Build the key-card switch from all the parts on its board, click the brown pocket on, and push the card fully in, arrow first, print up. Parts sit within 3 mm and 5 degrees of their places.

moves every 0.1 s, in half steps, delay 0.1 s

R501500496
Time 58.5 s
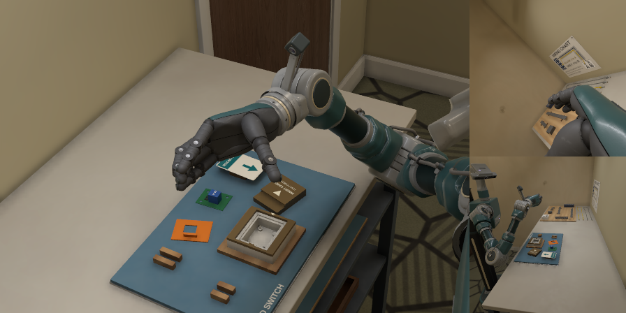C539 R488650428497505400401489502096t515488623i521606624m504606625r487607622l472604602e563713501

hold
Re507500498
Re512496495
Re516494494
Re519492491
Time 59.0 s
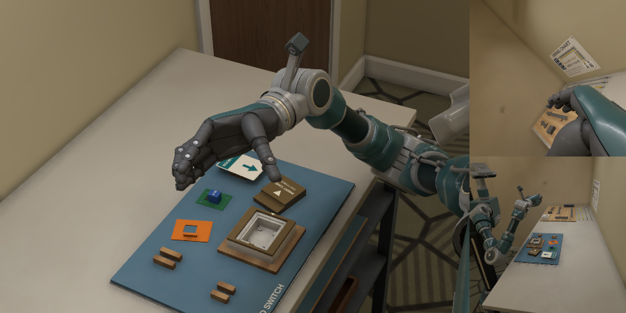C539 R488650428497505400401489502096t515488623i521606624m504606625r487607622l472604602e564713500

Re522490489
Re524488488
Re525488486
Re525486484
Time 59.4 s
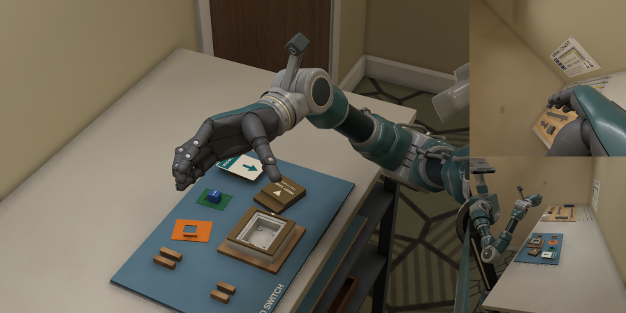C539 R488650428497505400401489503096t515488623i521606624m504606625r487607622l472604602e568710498

Re525484484
Re525484484
Re523484485
Re521484485
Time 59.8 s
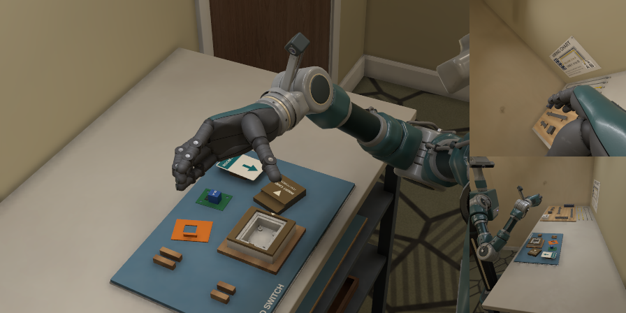C539 R488650428497505400401489503096t515488623i521606624m504606625r487607622l472604602e573707495

R501498498e518486486
Re513488489
hold
Re505496497
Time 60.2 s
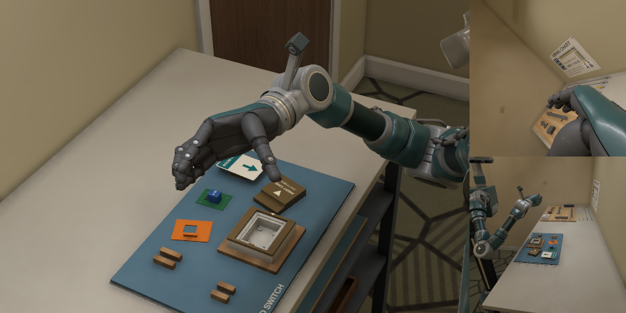C539 R488650428497505400401489503096t515488623i521606624m504606625r487607622l472604602e576704492

hold
hold
hold
hold
Ri498500500m500487500r500495501
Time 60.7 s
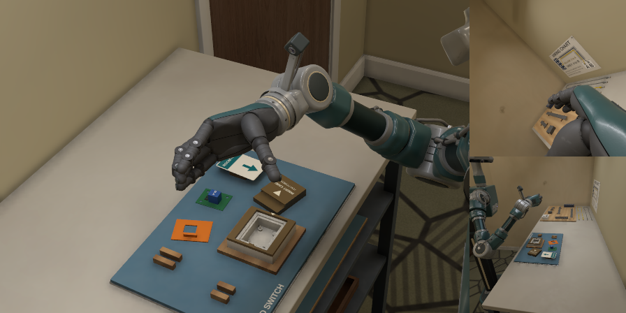C539 R488650428497505400401489503096t515488623i521606624m504606625r487607622l472604602e577703492

Ri496500500m500461491r500472499l501485506
Ri495500500m501444468r501440477l505454502
Rm502454454r502442452l507437477
Ri498500500m502477460r505467448l506453454
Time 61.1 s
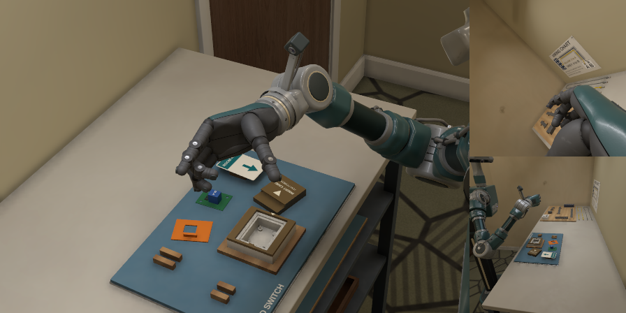C539 R488650428497505400401489503078t515488623i517605624m505556605r485558611l473571608e577703492

Rm501494479r502492471l504482458
hold
Rr500500498l501500496
R502502501504502501500t500504501i500496501r500500496l501500497
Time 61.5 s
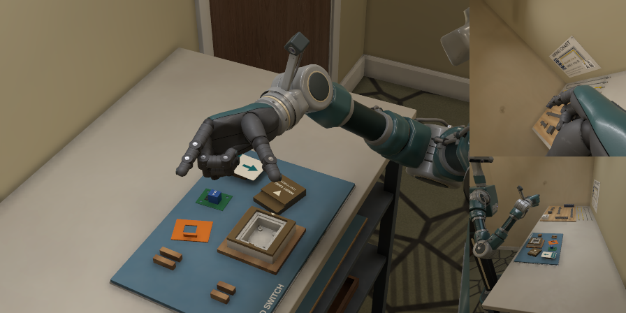C539 R488650428497505400401489503072t515488623i516605624m506544575r490540570l478539562e577703492

R501508513511504499500t500510501i500490501
R500518531521508497500t500512501i500489501r500500498l500501498
R497534557535514495500t500513500i500487500
R495546573547518494500t500512500i500487500
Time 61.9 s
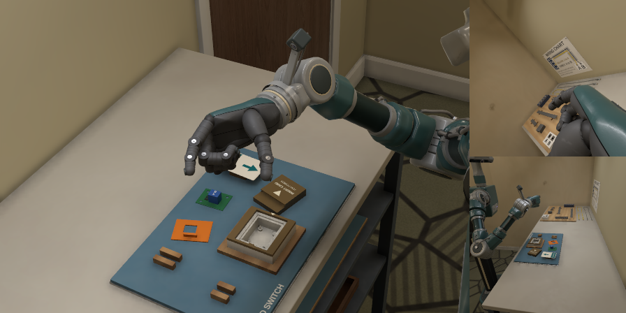C539 R488654433493516402401490506055t515499624i516594625m506543575r490540566l479539560e579700494

R494552583554520492500i500494500
R494554585557520488500t500507500i500494500m500500499r500500499l500500499
R494554585556520486500t500501500i500498500l501500500
R492554585556520486500t500501500l501500500
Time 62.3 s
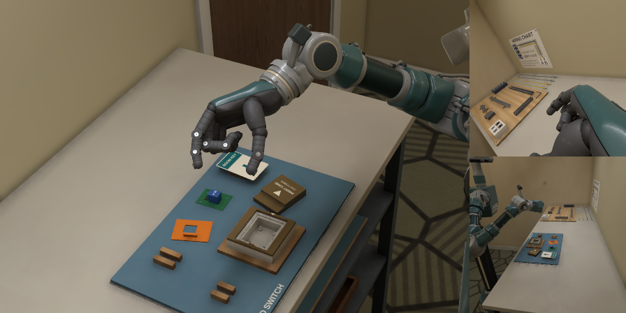C539 R486666451482552417402493516039t515510624i516584625m506544574r490540566l479539559e587688503

R490556584554520484500t500507500i500493500m500500499l500500499
R490556582554520484500t500503500i500498500m500500501l499500500
R490556582555520482500t500504500i500494500m501500500
R490556582555518480500t500499500i500502500m500500501r500500501l500500501
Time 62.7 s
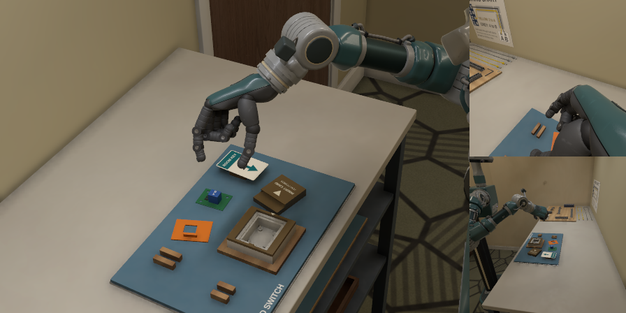C539 R484680471480582446404496528033t515514624i516579625m506543574r490540566l478539559e591675509

R488558584554518477500
R488558582550518476500
R488554575547516478500t500499500
R491546564541514480500
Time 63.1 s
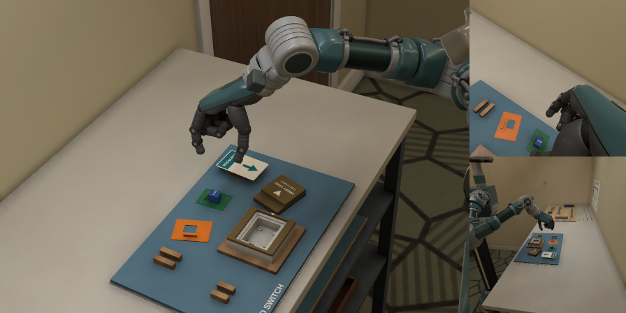C539 R482693490491598481408499539034t515513624i516581625m506543574r490540566l478539560e586671510

R493534542529510485500
R496520522517506492500
R500508508
R502500501502500499500
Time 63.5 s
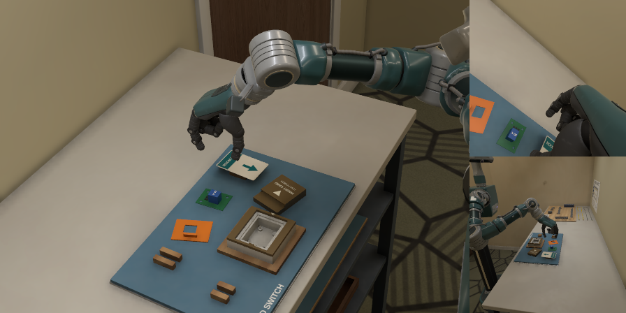C539 R481699500500600500411500545035t515513624i516581625m506544574r490540566l478539560e580674509

R501498496
hold
R500502494t500505500i500496500
R500512492t500510500i500490500
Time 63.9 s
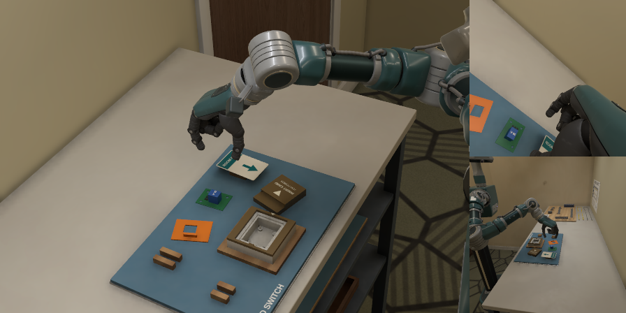C539 R481699500500600500410500545035t515513624i516581625m506544574r490540566l478539560e580674509

R497526489t500502500i500498500
R493540486t500506499i500494499m500500498r500501498l500500499
R490550483502498501500t500502500i500497500m500500499r500501500l501500500
R492550483t500504500m500500501
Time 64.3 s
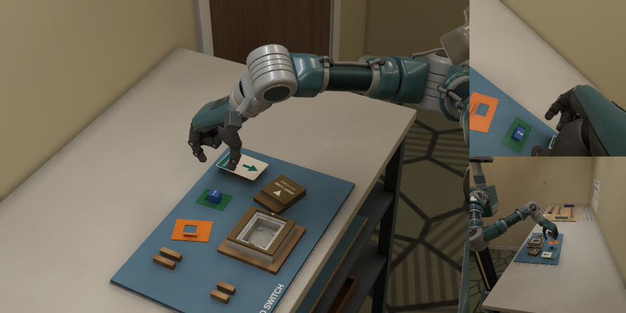C539 R480706498500600500410500544024t515520624i516574625m506544573r490540565l478539559e580676509

R495546486t500503500i500497500m500500501r500500501
R497538489t500501500i500499500
R498534491t500505499i500495499m500500499r500500499l500500499
R500528494t499500500i499500500m500501500r500499500l499500500
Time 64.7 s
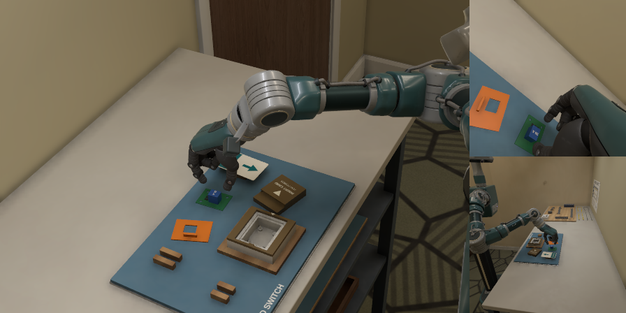C539 R478715496500600501410500544020t515523624i516571625m506543574r490541566l479539560e580681507

R500524494t500501500i500499500m500500501
R499516496t500506499i500495499m500500499r500500499l500500499
R499508498t500499500i500501500m500500501r500501500l501500500
R501502498t500504500i500496500m500500499r500501499
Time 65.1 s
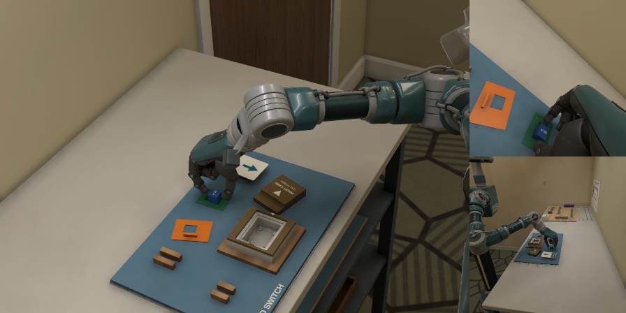C539 R478720495500600501410500544014t515527624i516567624m506543574r490540566l478539559e580683506

Rt500498501i500502501m500500501r500500501
Rt500502500i500498500r499500500
Rt500498500i500501500
Ri499501500
hold
R503498497
R503496495
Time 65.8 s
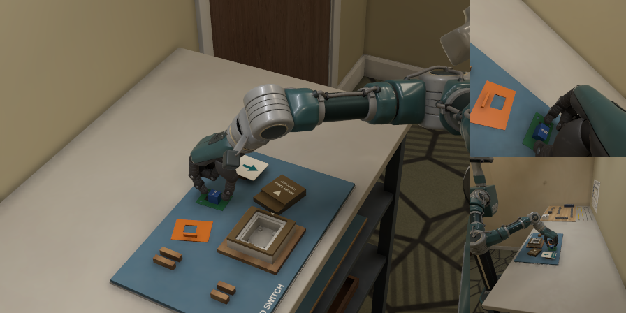C539 R478720495500600501410500544016t515525624i515569625m506543574r490540566l479539559e580683506

hold
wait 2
Rt500504500i500496500
hold
Ri500495500
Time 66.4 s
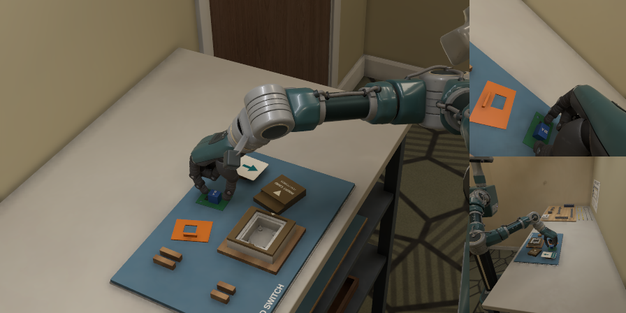C539 R478720495500600501410500544015t515526624i515568625m506543574r490540566l479539559e580683506

Rt500503500i500495500
Rt500503500i501495500
Rt500503500
Rt500501500
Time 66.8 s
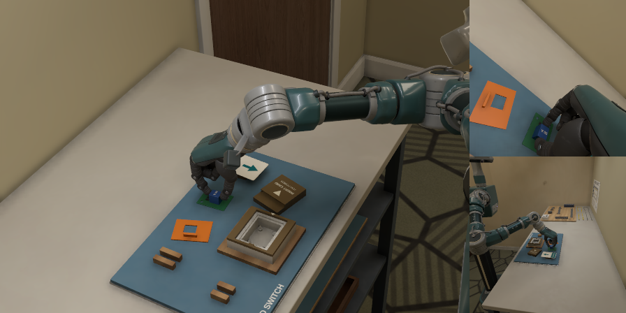C539 R478720495500600501410500544009t515530624i515563626m506543574r490540566l479539559e580683506

R501500498t500506499i500493498m500500498r500500499l500500499
Rt501511497i501488496m500500497r500500497l500500497
Rt501514496i502487495m500500497l501500497
Rt501515496i502486496m500500497r500500497
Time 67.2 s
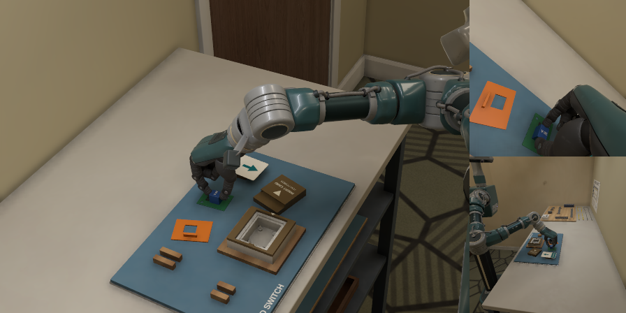C539 R478720495500600501410500544007t515530624i515561625m506544573r490540565l479539558e580683506

Rm500500497r500500497l501501498
R501492496m500500497l500500498
R501480496i502486495m500500497r500500497l500500498
R503460495500494500500t501513496i502487495m500500497r500501497l500500498
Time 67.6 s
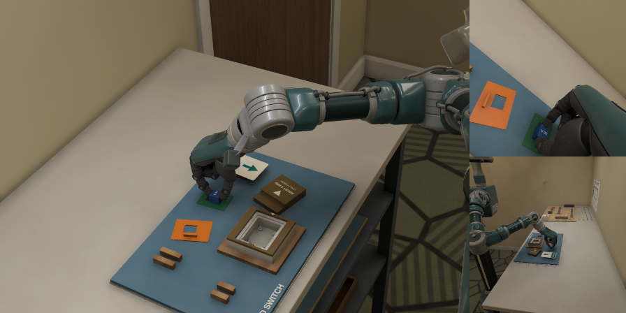C539 R478720495500600501410500544006t515531624i515561626m506544569r490540561l479540555e580683506

R511440489500482500500t501512497i502488496m500500497l500501498
R518438478500468500500t502512496m500500497r500501497l500501498
R527456468500452500500t502514496i502487496m500500497r500501498l500501498
R531476463500440500500i502486495
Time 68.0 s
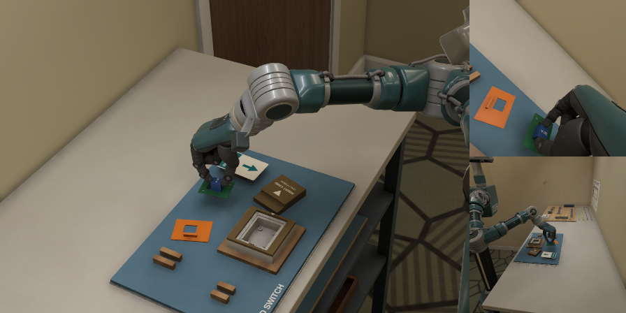C539 R480710493500600501405500532006t515531624i515561625m507544566r490541558l478540553e581678508

R534490459500436500500m500501498r500501499l500501499
R532496459500436500500r500501499
R532498459498436499500
R534500459498434499500
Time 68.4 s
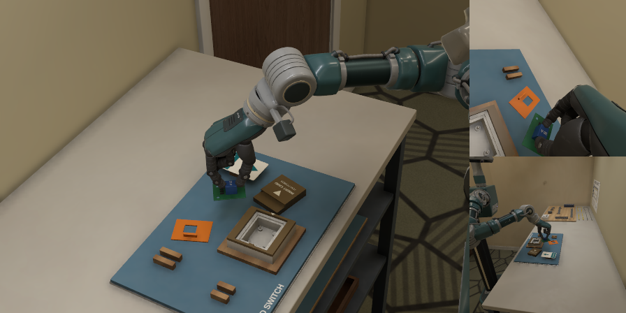C539 R486706485500600501401500489007t516531624i515561625m507545563r490542556l478541551e589670510

R534502459500434500500
R534502459500436500500
R532500459498436499500
R531500461500436500500
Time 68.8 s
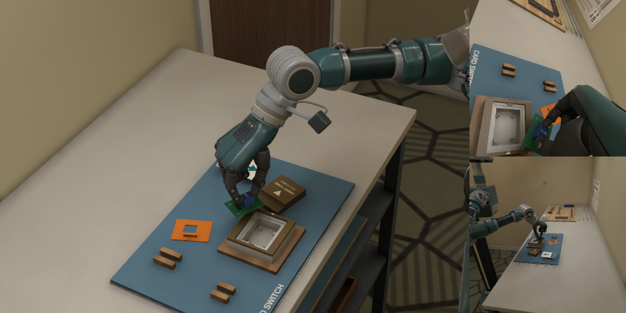C539 R493707477499600501417500445007t516531624i515561625m507545563r490542556l478542551e591668511

R531504463500440500500
R525510467500452500500
R516518479501472498500
R506520491501488498500
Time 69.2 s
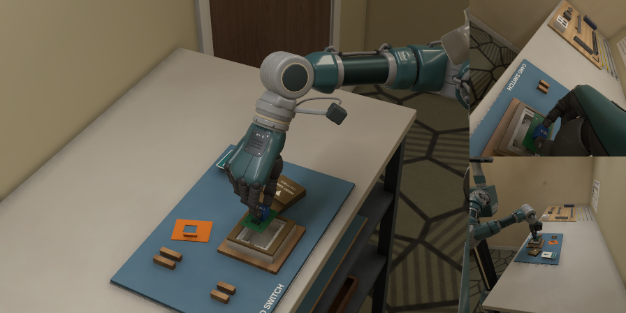C539 R499708470499600500446499416007t516531624i515561625m507545563r490542556l478542551e588671510

R503512497
hold
hold
hold
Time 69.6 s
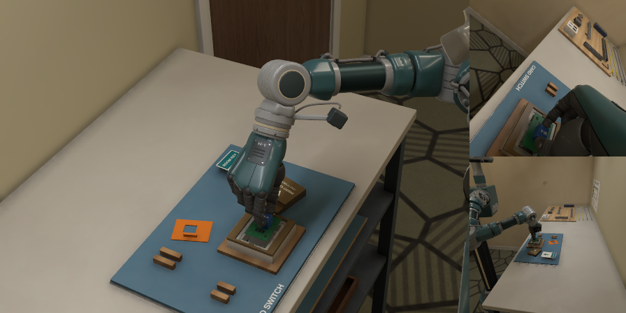C539 R500710469500600500451500413007t516531624i515561625m507545563r490542556l478542551e587673510

R496504499498500499500
R494510500499502498500
R494520498499502498500
R499524498
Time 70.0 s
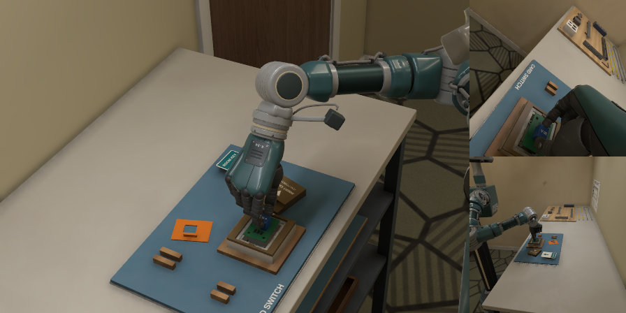C539 R499712469501600499450500413007t516531624i515561625m507545563r490542556l478542551e587674509

R501526498
R501520498500500500500
R501514498
R501508498
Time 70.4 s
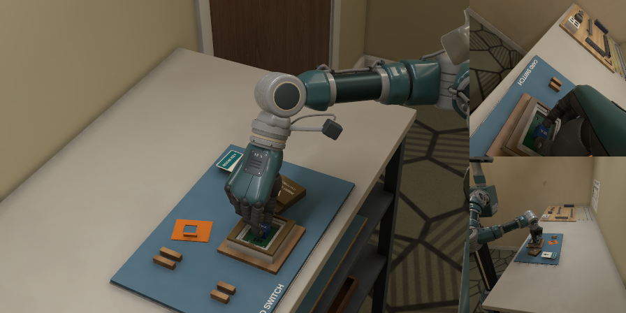C539 R499717469501600499450499414007t516531624i515561625m507545563r490542556l478542551e587676509

hold
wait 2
Rt500507498i501493498
R501498498t499500500i500499500
R501496498t500499500i500501500
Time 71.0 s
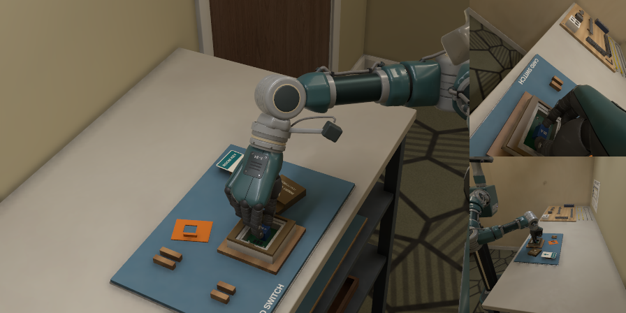C539 R499718469501600499450500414007t516531624i515561625m507545563r490542556l478542551e587676509

R501494498t500499500i500502500
R501490496t500498500i500502500
R501482496t501497500i500502500
R501474498t500494500i500507500m500499504r500500503l501498502
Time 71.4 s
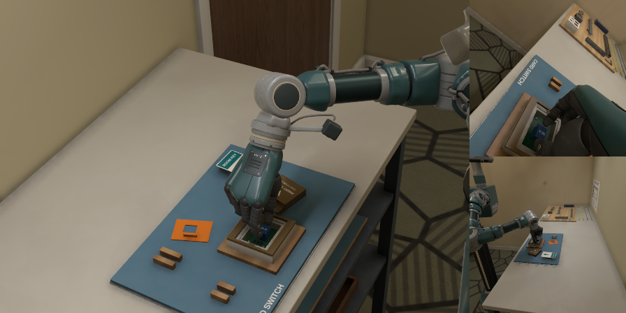C539 R499716469501600499450500414011t515528624i515563626m507545563r490542556l478542551e586676509

R501468498r500499504l501497503
R494468498t499497500m500499508r500497504l501498505
R490468499m500499507r500499505
R485474500m500500506r500499504l500500503
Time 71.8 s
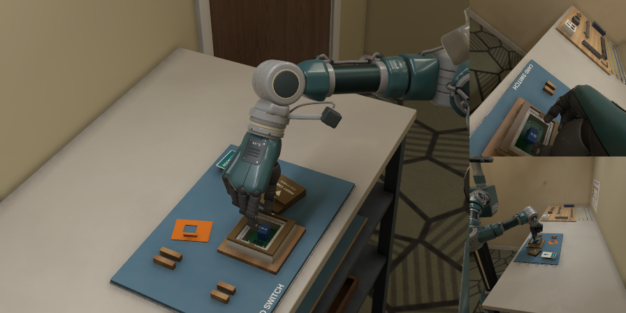C539 R498710469501600499450499414019t515523625i515570626m507543569r490540560l479539555e585674509

R487480501m500500502r500500504
Rm499501502l500500502
Rr500500502
R501498498l501500502
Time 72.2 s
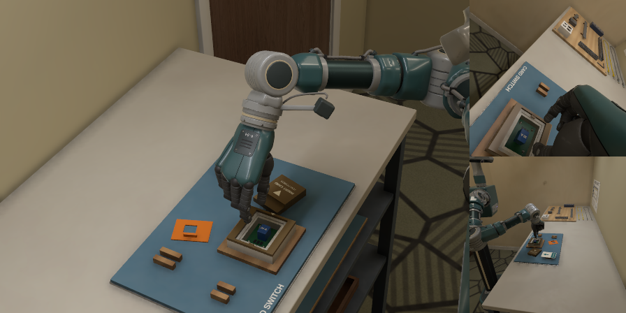C539 R496707470502600499450499414019t515523625i515570626m506544574r490540565l478539558e582675509

R501498498m500500501
hold
Rt500497501i499505501
Rt500486502i499517502
Rt500474501i499527500
Rt500470498i500528497
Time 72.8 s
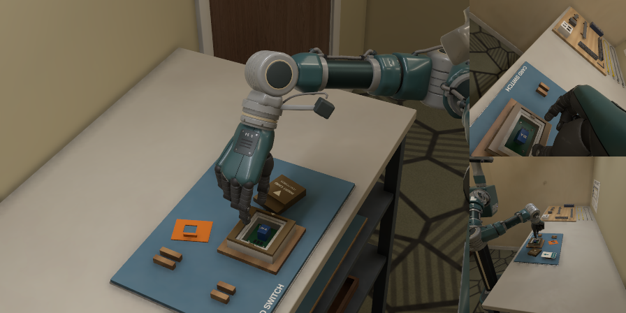C539 R496707470501600499450499414027t515518626i515577627m506544574r490540566l479539559e582675509

Rt500479496i501518496
Rt500489497
hold
hold
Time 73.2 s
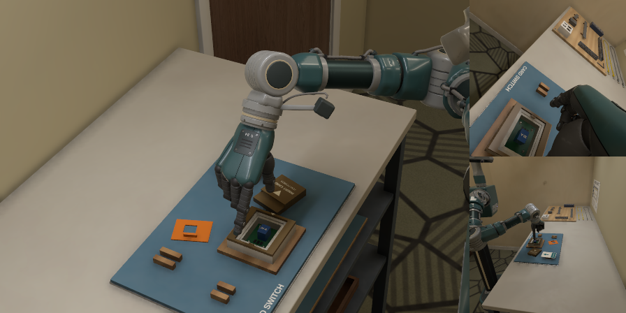C539 R496707470501600499450499414069t515489623i515603625m506544574r490540566l479539559e582675509

hold
R494500498500498500500t500508502i500497501
R488500499500496500500t500513502i499492501
R475502500499494502500t500515500i499488501
R466502503499492502500t500511496i500489497
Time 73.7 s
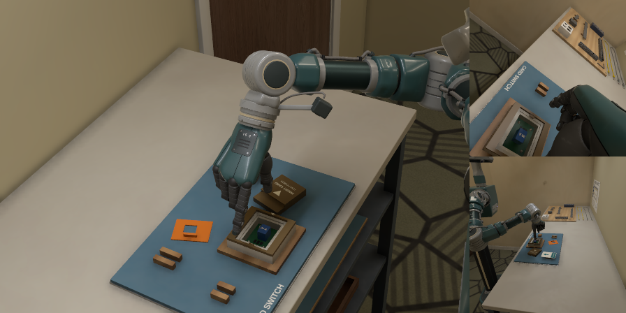C539 R494707470501600498451499413062t515494625i515599626m506544574r490540566l479539559e580676509

R460502504498490501500t500509491i500491492
R458502503498490501500t501511484i501490485
R458504503499490502500t501510486i501489485
R458506503499490502500t501511490i501490490
